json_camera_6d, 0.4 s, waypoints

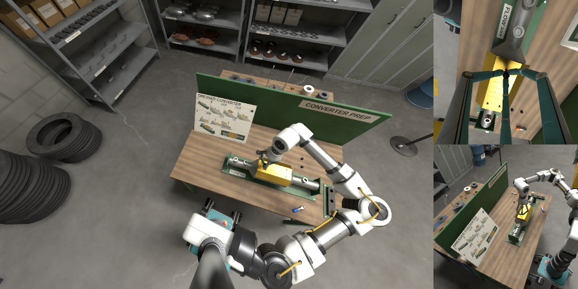R 284 117 852, 1 46 89, 50 -77 40, 12, tips 0 -11 199, 11 7 199, -11 7 199. Base. Camera 991, 0 -46 -89
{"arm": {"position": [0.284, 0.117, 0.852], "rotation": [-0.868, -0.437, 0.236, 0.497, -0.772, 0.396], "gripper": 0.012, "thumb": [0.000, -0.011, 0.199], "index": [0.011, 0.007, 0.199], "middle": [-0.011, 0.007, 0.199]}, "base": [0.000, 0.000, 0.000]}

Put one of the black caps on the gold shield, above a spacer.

{"arm": {"position": [0.283, 0.125, 0.869], "rotation": [-0.868, -0.449, 0.213, 0.497, -0.775, 0.391], "gripper": 0.000, "thumb": [0.000, -0.001, 0.196], "index": [-0.002, -0.001, 0.194], "middle": [0.002, -0.001, 0.194]}, "base": [0.001, 0.000, 0.000]}
